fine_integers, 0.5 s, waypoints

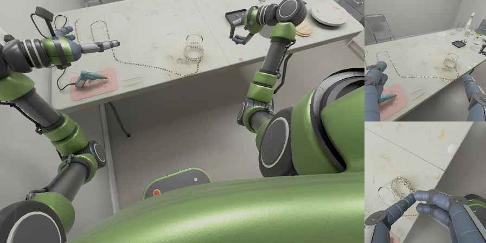R 618 -443 158, 33 19 -93, -80 -47 -37, 0, tips 0 -24 146, 12 -8 133, -12 -8 133. L 568 103 339, 74 -51 -43, -57 -82 0, 126, tips 0 75 146, 12 -74 147, -12 -74 147. Camera 91 -20 674, 39 -13 -91, -31 -95 0
61795,-44321,15847,-24251,13933,-2742,0,0,-2375,14559,1151,-804,13328,-1152,-804,13328,56821,10315,33906,23043,-7225,14632,12610,0,7467,14552,1151,-7354,14663,-1152,-7354,14663

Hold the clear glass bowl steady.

61393,-44112,14536,-26980,12287,-5256,0,0,-2324,14505,1152,-830,13231,-1151,-830,13231,58123,3897,29936,22795,-7221,14767,11451,0,6999,14560,1151,-6987,14698,-1151,-6987,14698
